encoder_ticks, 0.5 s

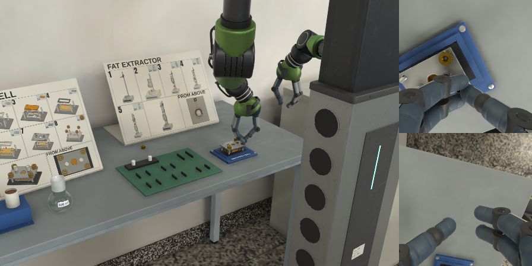R joints 20 -18 106 28 -58 132, 388 -290 142, 0 0 -100, -95 -32 0, 20, tips 0 -19 146, 12 18 146, -12 18 146. L joints -37 7 67 41 -74 82, 360 -77 58, 1 1 -100, -54 -84 -1, 0, tips 0 3 143, 12 -5 145, -12 -6 145. Torso joints 803. Base. Camera -678 854 681, 75 -53 -40, -57 -82 2
2281,1838,3255,2371,1388,3549,20,0,-19,146,12,18,146,-12,18,146,1625,2122,2805,2517,1205,2984,0,0,3,143,12,-5,145,-12,-6,145,803,0,0,2048

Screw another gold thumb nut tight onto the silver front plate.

2281,1839,3255,2370,1387,3550,20,0,-19,145,12,19,147,-12,18,146,1569,2282,2576,2240,872,2325,0,0,-1,142,12,-3,144,-12,-2,144,803,0,0,2048
